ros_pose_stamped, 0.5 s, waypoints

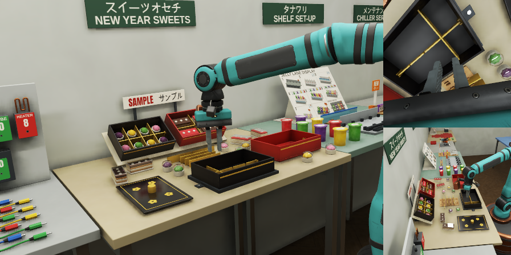R 419 334 940, -1 0 -100, 8 100 0, 20. Camera -618 602 1246, 96 -18 -22, -20 -98 -7
pose: {position: {x: 0.4191, y: 0.3336, z: 0.9396}, orientation: {x: -0.042, y: -0.999, z: -0.002, w: 0.003}}
gripper: {position: 0.0200}

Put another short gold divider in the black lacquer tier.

pose: {position: {x: 0.5170, y: 0.3482, z: 0.9294}, orientation: {x: -0.467, y: -0.884, z: 0.001, w: 0.002}}
